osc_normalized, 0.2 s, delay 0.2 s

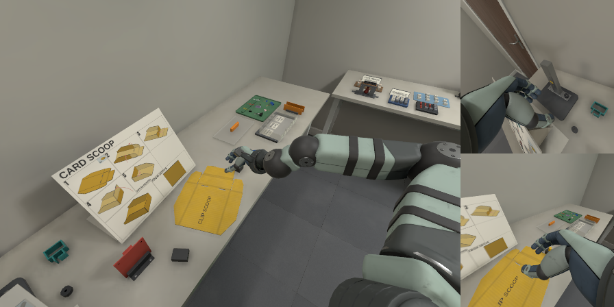R 536 -255 230, 41 58 -71, 80 -60 -2, 34, tips 13 16 105, 20 62 105, 5 62 105, -8 34 55. L 462 303 328, 36 0 -93, 15 -99 6, 44, tips 13 -11 104, 18 -68 105, 4 -68 105, -10 -69 103. Base. Head -28 42. Camera 127 -43 697, 65 -35 -67, -47 -88 0

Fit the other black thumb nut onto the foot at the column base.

[0.000, 0.000, 0.000, 0.000, 0.000, 0.000, 0.15, 0.000, 0.000, 0.000, 0.000, 0.000, 0.000, 0.000, 0.000, 0.000, 0.000, 0.000, 0.000, 0.000, 0.000, 0.000, 0.000, 0.000, 0.000, -0.10, 0.000, 0.000, 0.000, 0.000, 0.000, 0.000, 0.000, 0.000, 0.000, 0.000, 0.000, 0.000, -0.004, -0.001, -0.007, 0.000, 0.000]
